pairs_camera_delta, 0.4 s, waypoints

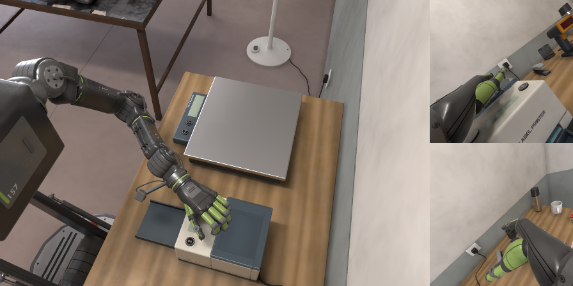R -165 285 518, 84 7 54, 27 81 -52, 96, tips 15 -12 123, 21 106 124, 4 106 125, -13 107 122, -28 104 102. L -5 227 954, 46 81 35, -54 -5 84, 0, tips 64 -96 80, 23 -80 105, 5 -86 111, -13 -80 105, -31 -68 91. Camera 1003, -1 -58 -81

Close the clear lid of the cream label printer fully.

R: position x=+1 y=+1 z=+0 rotation rx=+0.0 ry=+0.0 rz=+0.0 | L: position x=-2 y=-7 z=-8 rotation rx=+0.3 ry=-0.6 rz=+0.4 thumb thumb_x=-1 thumb_y=+0 thumb_z=+0 index index_x=+0 index_y=+0 index_z=+0 middle middle_x=+0 middle_y=+5 middle_z=+1 ring ring_x=+1 ring_y=+3 ring_z=+1 little little_x=+0 little_y=+0 little_z=+0
